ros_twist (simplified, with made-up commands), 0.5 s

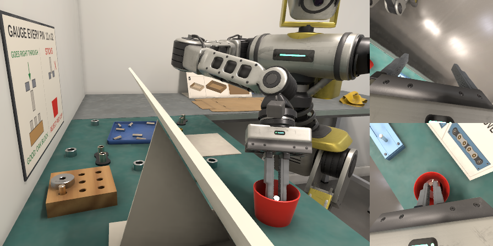R 467 154 849, 40 29 -87, 59 -81 0, 10. L 303 463 960, 0 0 -100, 0 100 0, 110. Base. Camera 882 324 1096, -69 -67 -28, -70 71 3

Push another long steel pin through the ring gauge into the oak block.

right_twist: {linear: {x: 0.000, y: 0.000, z: -0.001}, angular: {x: 0.00, y: 0.00, z: 0.02}}
right_gripper: {position: 0.025}
left_twist: {linear: {x: 0.000, y: 0.000, z: 0.000}, angular: {x: 0.00, y: 0.00, z: 0.00}}
left_gripper: {position: 0.110}
cmd_vel: {linear: {x: 0.000, y: 0.000}, angular: {z: 0.000}}
